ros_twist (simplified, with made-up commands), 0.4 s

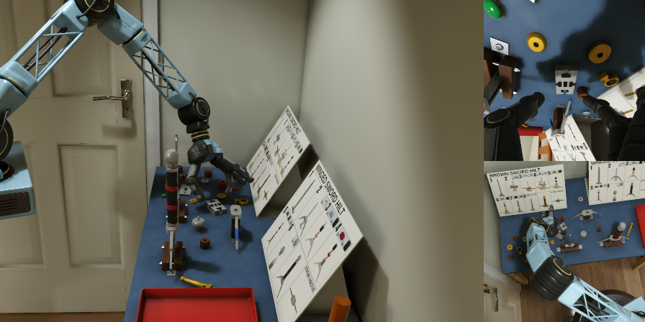R 728 26 64, 7 -51 -86, 100 3 6, 72, tips 0 -49 176, 30 124 157, 0 46 178, -30 124 157. Camera 113 -1361 791, 42 82 -37, 90 -44 4

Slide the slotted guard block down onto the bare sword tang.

twist: {linear: {x: 0.000, y: 0.000, z: 0.000}, angular: {x: 0.00, y: 0.00, z: 0.00}}
gripper: {position: 0.055}
thumb: {thumb_x: 0.000, thumb_y: 0.010, thumb_z: 0.000}
index: {index_x: 0.000, index_y: -0.002, index_z: 0.004}
middle: {middle_x: 0.000, middle_y: -0.014, middle_z: -0.001}
ring: {ring_x: 0.000, ring_y: -0.002, ring_z: 0.004}
